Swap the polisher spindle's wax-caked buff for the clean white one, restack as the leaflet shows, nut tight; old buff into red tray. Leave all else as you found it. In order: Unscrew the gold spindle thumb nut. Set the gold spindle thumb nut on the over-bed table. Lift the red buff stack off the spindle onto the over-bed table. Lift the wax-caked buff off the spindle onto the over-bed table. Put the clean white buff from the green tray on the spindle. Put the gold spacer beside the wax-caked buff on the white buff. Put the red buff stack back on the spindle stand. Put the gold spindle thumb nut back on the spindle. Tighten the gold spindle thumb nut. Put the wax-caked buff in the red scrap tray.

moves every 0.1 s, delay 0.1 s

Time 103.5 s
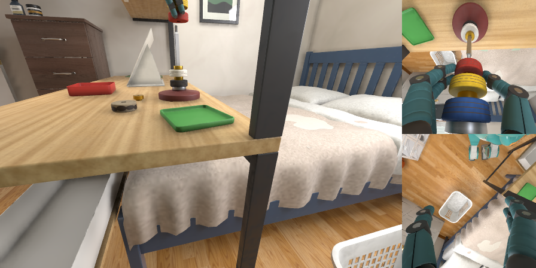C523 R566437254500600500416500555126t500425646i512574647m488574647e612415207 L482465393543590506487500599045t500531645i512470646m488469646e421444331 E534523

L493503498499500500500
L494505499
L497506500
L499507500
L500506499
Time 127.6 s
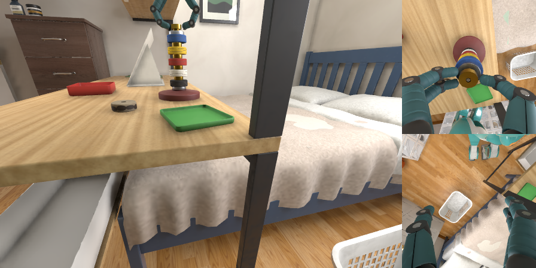C522 R567435255500600500417500556126t500425646i512574647m488574647e612414207 L484475394500600500600500503034t500526629i512475631m488475631e441443339 E534523

L499501501501441500500e499498500
L499501501500440500500
L500500500500440500500
L500500500500440500500
L499500500501441501500
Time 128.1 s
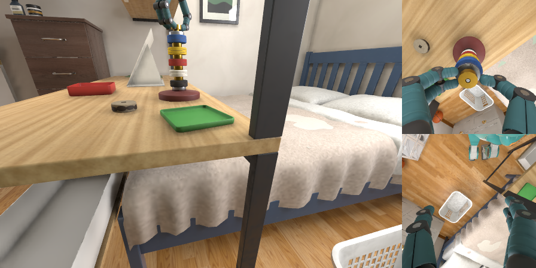C522 R567436255500600500417500556126t500425646i512574647m488574647e612414206 L484475395500600500542500591034t500526629i512475631m488475631e442443339 E534523

L499500500501441501500
L499500500501440500500
L499500500501440500500e498497499
L500500499500440500500
L500499499500441500500
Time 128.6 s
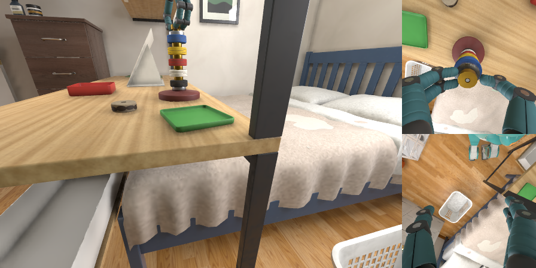C522 R567436255500600500417500556126t500425646i512574647m488574647e612414206 L484475395500600500438500578034t500526629i512475631m488475631e441443339 E534523

L500500499500441500500
L500500499501440500500
L500500500501441501500
L500500500500447500500
L500500499500456500500
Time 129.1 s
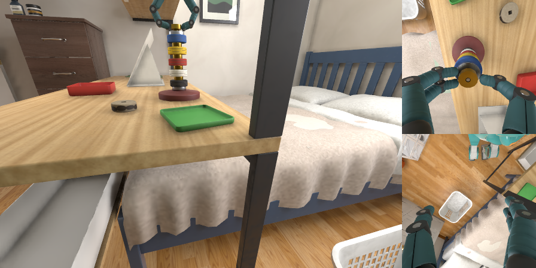C522 R567435255500600500417500556126t500425646i512574647m488574647e612414207 L484475394500600500402500480034t500526629i512475631m488475631e441442339 E534523

L499500500500474500500
L500500500500491500500
hold
hold
L500500500500503500500t500495501i500504500m500505500
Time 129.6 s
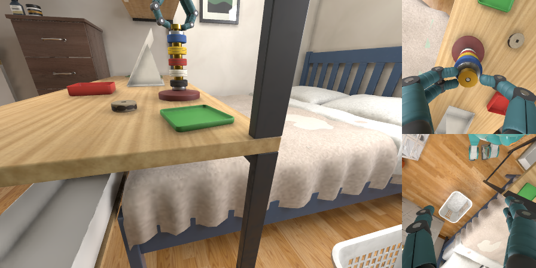C522 R567435255500600500417500556126t500425646i512574647m488574647e612414207 L484475394500600500419500442034t500526629i512475631m488475631e441442339 E534523

L500500500500508500500t500491500i500508500m500508500
L500500500500521500500t500497499i500502499m500502499
L500500501500534500500t500502500i500503500m500503500
L500500501500547500500t500500499i500502499m500502499
L500500500499555500500t500496498i500505498m500505498
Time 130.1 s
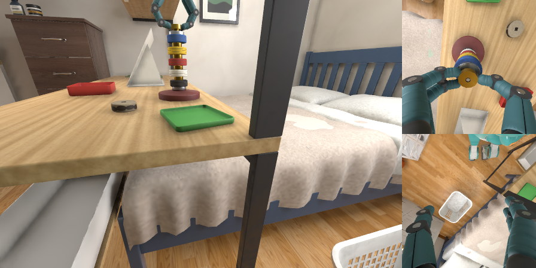C522 R567435255500600500417500556126t500425646i512574647m488574647e612414207 L484475394500600500405500468027t500523629i512478631m488479631e441443339 E534523

L500500500499559500500t500492496i500508497m500508497
L500500501499560499500t500492496m500507497
L500500501500560499500i500508497m500508497e499496499
L500500501500560500500t500492497
L500500500500560500500
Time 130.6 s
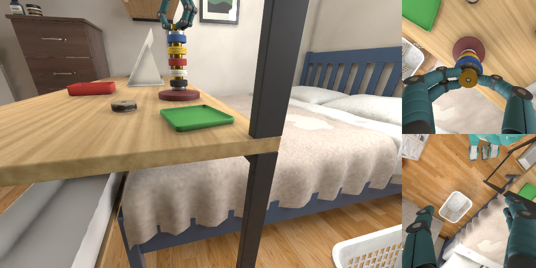C522 R567435255500600500417500556126t500425646i512574647m488574647e612414207 L484475395500600500427501568023t500521628i512481630m488482630e441442339 E534523

L500500501499561500500
L500500501499561500500
L500500500499560500500
L500500500500560499500
L500500500500560499500
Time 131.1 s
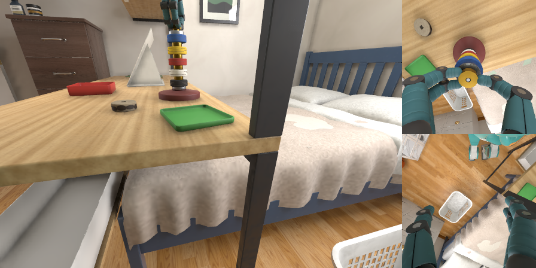C522 R567435255500600500417500556126t500425646i512574647m488574647e612414207 L484475395500600500529500596022t500521629i512481630m488482630e442442339 E534523

L500500500499560500500
L500500500499560500500
L500500500499560500500
L500500500500560499500
L500500500500560499500
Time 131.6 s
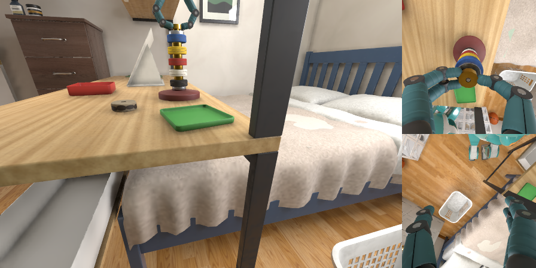C522 R567435255500600500417500556126t500425646i512574647m488574647e612414207 L484475394500600500599500516022t500521629i512481630m488482630e441443339 E534523

L500500500499561500500
L500500500499561500500
L500500500499560500500
L500500500500560500500
L500500500499560500500e498498498
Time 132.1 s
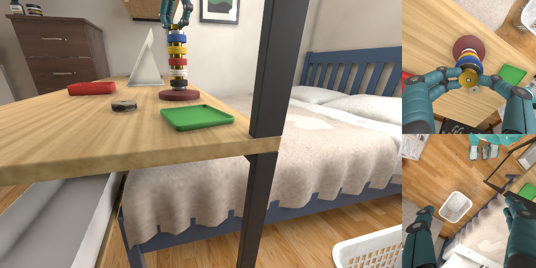C522 R567435255500600500417500556126t500425646i512574647m488574647e612414207 L484475394500600500558500418022t500521629i512481630m488482630e441444339 E534523

L500500500499560499500
L500500500499558499500
L500500500500547500500
L500500500500534500500
L500500500500518500500
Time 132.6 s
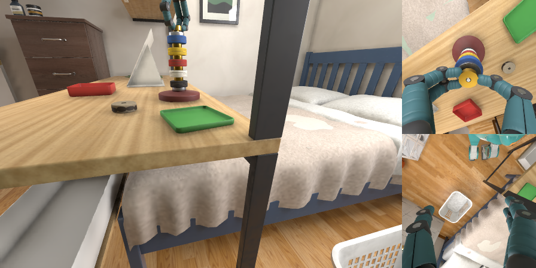C523 R566437254500600500416500555126t500425646i512574647m488574647e612415207 L480477392500600500461500408022t500521629i512481630m488482630e438445336 E534523

hold
hold
L500500500500498500500t500494497i500505498m500506497
L500500500500495500500t500498499i500502499m500502499
L500500500500484500500t500501500i500499500m500499500
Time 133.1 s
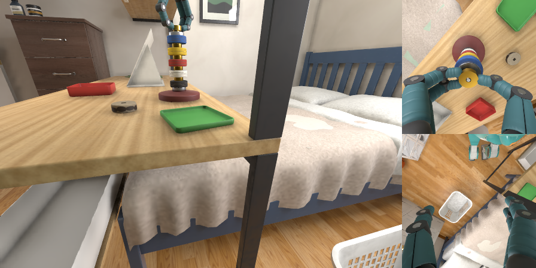C523 R566437254500600500416500555126t500425646i512574647m488574647e612415207 L480477392500600500448500415022t500521629i512481630m488482630e438445336 E534523

L500500500500471500500t500502500i500498500m500498500
L501500500500457500500t500503500i500497500m500497500
L501500500500447501500t500504500i500496500m500496500
L500500500500442501500t500505501i500495500m500494500
L500500500501440500500t500502500m500496500
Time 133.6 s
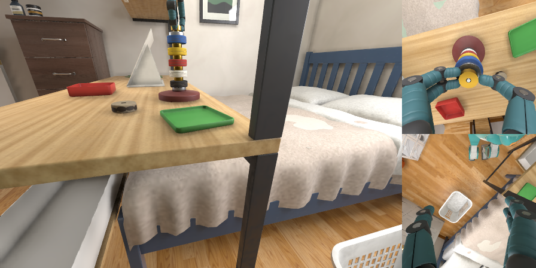C523 R566437254500600500416500555126t500425646i512574647m488574647e612415207 L481477392500600500507500400029t500525629i512478630m488478631e439445336 E534523

L500500500501440500500i500498500
L500500500501440500500
L501500501501440501500e502496499
L500500501500441501500
L500500501500441500500
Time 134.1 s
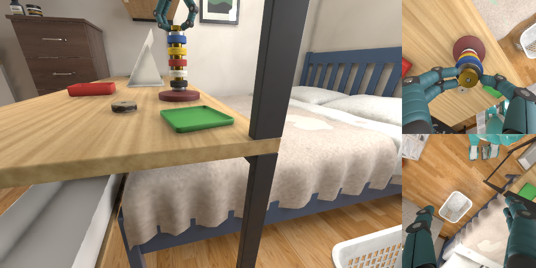C523 R566437254500600500416500555126t500425646i512574647m488574647e612415207 L481477392500600500592500462035t500527629i512474630m488474631e439445336 E534523

L500500501501441500500
L500500501501440500500
L500500500501440500500
L499500500500440500500
L499500500500441501500
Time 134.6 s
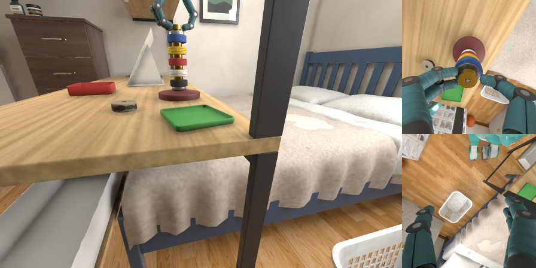C522 R567435255500600500417500556126t500425646i512574647m488574647e612414207 L484475395500600500577500564035t500527629i512474630m488474631e441443339 E534523

L500500500500441501500
L500500500501441500500
L499500500501440500500
L499500500501440500500
L500500500500440500500e499497499
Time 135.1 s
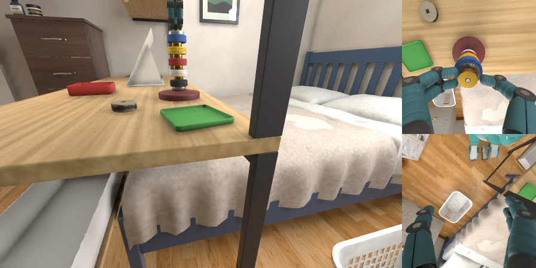C522 R567435255500600500417500556126t500425646i512574647m488574647e612414207 L484475395500600500478500598035t500527629i512474630m488474631e441443339 E534523

L500500500500441500500
L499500499500441501500
L499501499500441501500
L500500499501440500500
L500500499501441500500
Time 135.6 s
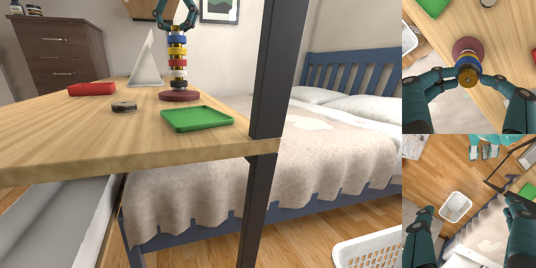C522 R567436255500600500417500556126t500425646i512574647m488574647e612414206 L484476394500600500403500524035t500527629i512474630m488474631e441443339 E534523

L500500500500447500500
L500500500500456500500
L500500500500474500500
L500500500500491500500
hold
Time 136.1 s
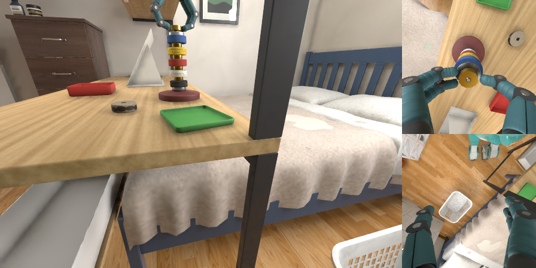C523 R566437254500600500416500555126t500425646i512574647m488574647e612415207 L480477392500600500419500442035t500527629i512474630m488474631e438444336 E534523

hold
L500500500500503500500t500495500i500504500m500505499
L500500500500508500500t500488500i500512500m500512499
L500500500500520500500t500497499i500502499m500502499
L500500500500534500500t500497498i500502498m500502498
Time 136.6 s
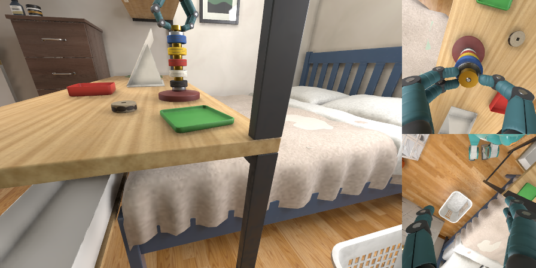C523 R566437254500600500416500555126t500425646i512574647m488574647e612415207 L480477392500600500416500445027t500522629i512478631m488478630e438444336 E534523

L500500500500547500500t500494496i500503497m500503498
L500500501500556500500i500505498m500504498
L500500501499559500500t500492497i500506498m500506498
L501500501499560500500t500492497i500507498m500506498
L501500501499560500500e502497499
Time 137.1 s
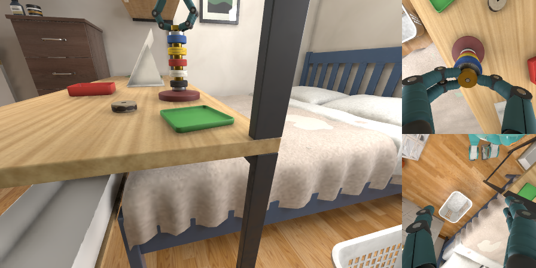C523 R566437254500600500416500555126t500425646i512574647m488574647e612415207 L480477392500600500404500529024t500520628i512479630m488480629e438445336 E534523

L501499500500560500500m500506498
L501499500500560499500
L501500500499561499500
L501500500499561500500
L501500500500560500500
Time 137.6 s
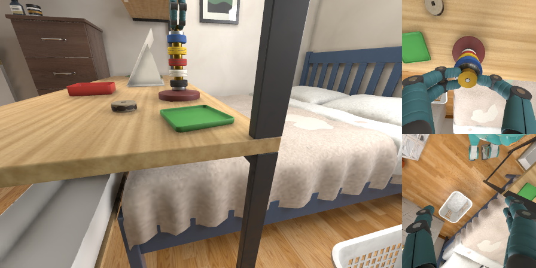C523 R566437254500600500416500555126t500425646i512574647m488574647e612415207 L480477393501600500483500599023t500520629i512480630m488480630e439444336 E534523

L501500499500560500500
L500500499500560500500
L500500499499560500500
L500500499499560500500
L500500500499560500500
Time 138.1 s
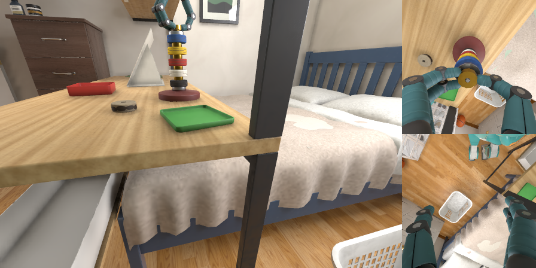C523 R566437254500600500416500555126t500425646i512574647m488574647e612415207 L481477392500600500581500558023t500520629i512480630m488480630e439445336 E534523

L500500500500560500500
L500500500500560499500
L499500500499560499500
L499500500499560500500
L499500500500560500500
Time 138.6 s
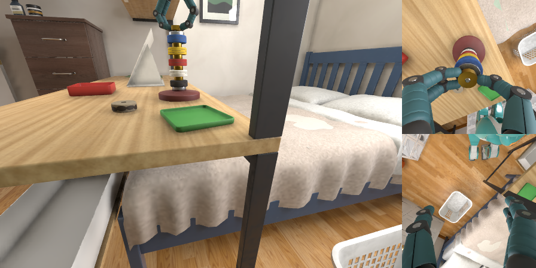C522 R567436255500600500417500556126t500425646i512574647m488574647e612414207 L484476394500600500587500451023t500520629i512480630m488480630e441444339 E534523

L499500500500560500500e497498499
L499500501499560500500
L499500501499560500500
L500500501499558499500
L500500501499548499500
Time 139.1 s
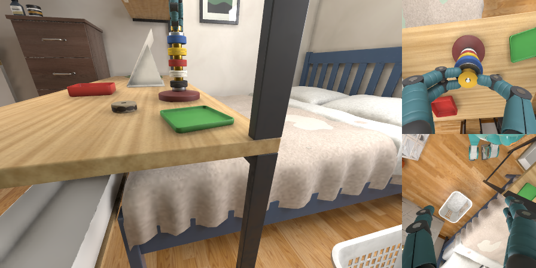C522 R567436255500600500417500556126t500425646i512574647m488574647e612414206 L484476394500600500495500400023t500520629i512480630m488480630e440444339 E534523

L500500501500534500500
L500500501500518500500
hold
hold
hold
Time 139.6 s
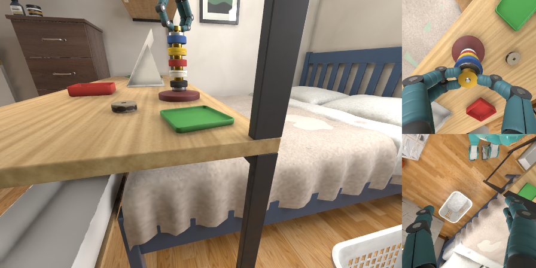C522 R567436255500600500417500556126t500425646i512574647m488574647e612414206 L484476394500600500445500417023t500520629i512480630m488480630e440444339 E534523

L501500501500498500500t500496498i500503499m500503499
L501500501500494500500t500501500i500501500m500501500
L501500500500483500500t500501500i500498500m500498500
L500500500500471500500t500502500i500497500m500497500
L500500500500457501500t500503500i500495500m500496500
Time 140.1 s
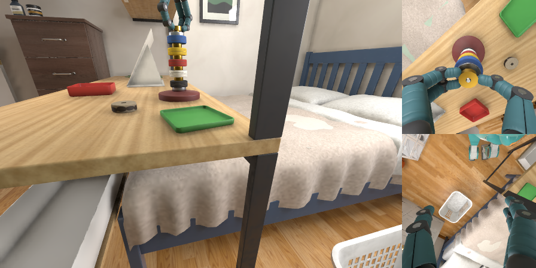C522 R567436255500600500417500556126t500425646i512574647m488574647e612414206 L484476394500600500460500408026t500522629i512479630m488479630e440444339 E534523

L501500500501446501500t500503500
L502500500501442500500t500503500i500498500
L500500500501441500500m500499500e500496500
L500500501500440500500m500499500
L500499501501440500500i500499500
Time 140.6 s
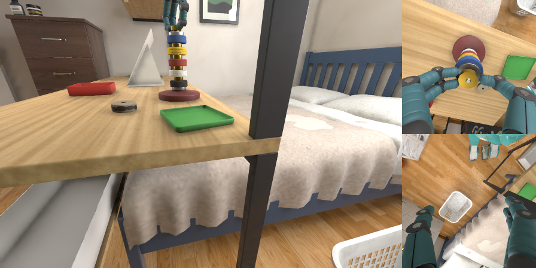C523 R566437254500600500416500555126t500425646i512574647m488574647e612415207 L481477392500600500558500418033t500526629i512475630m488476630e438445336 E534523

L501500500501440500500
L500500500500440500500
L500500501500441500500m500499500
L500500501500441501500
L500500500501440501500
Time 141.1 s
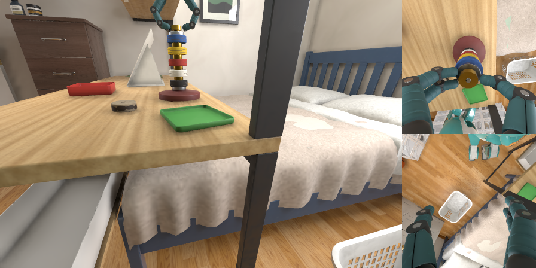C522 R567436255500600500417500556126t500425646i512574647m488574647e612414207 L484476394500600500599500513035t500526629i512474630m488475630e441443339 E534523

L500500500501440500500
L500500501501441500500
L499500501500441500500
L499500500500440500500
L499501500500440501500e500496499
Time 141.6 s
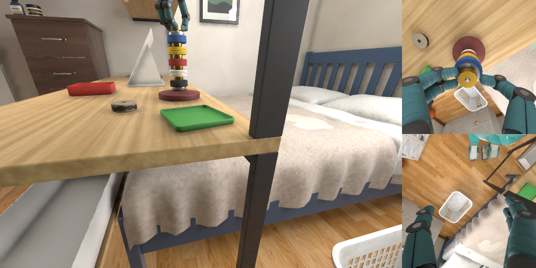C522 R567436255500600500417500556126t500425646i512574647m488574647e612414207 L484475395500600500532500595035t500526629i512474630m488474630e442443339 E534523

L499501500501441501500
L500499500501441500500
L499500500501440500500
L500500499500440500500
L500500499500440500500
